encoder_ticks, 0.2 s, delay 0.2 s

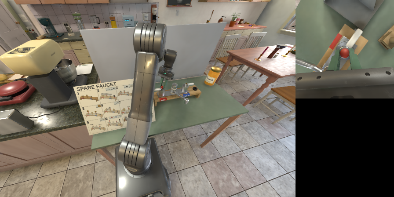R joints 29 41 68 6 87 20, 481 -280 171, -20 23 -95, 77 64 0, 21. Torso joints 540. Base. Head -14 46. Camera -90 -21 662, 68 -16 -72, -24 -97 0
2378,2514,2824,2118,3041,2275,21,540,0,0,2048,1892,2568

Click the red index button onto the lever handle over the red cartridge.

2378,2515,2823,2118,3042,2275,35,540,0,0,2048,1892,2568
